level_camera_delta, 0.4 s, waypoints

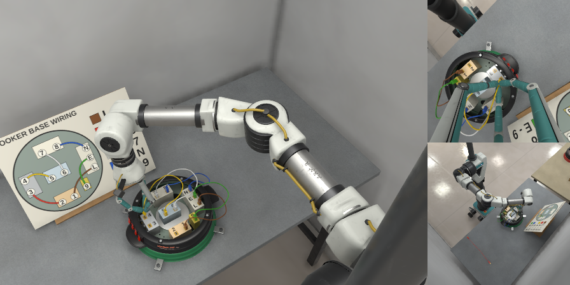R -186 1004 595, 13 99 -10, -79 17 59, 2, tips 0 -7 199, 7 3 199, -7 3 199. Base. Camera 1127, 1 77 64, 100 -1 0

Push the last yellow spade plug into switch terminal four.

R499506500500500500498t500503499i494498498m506496498
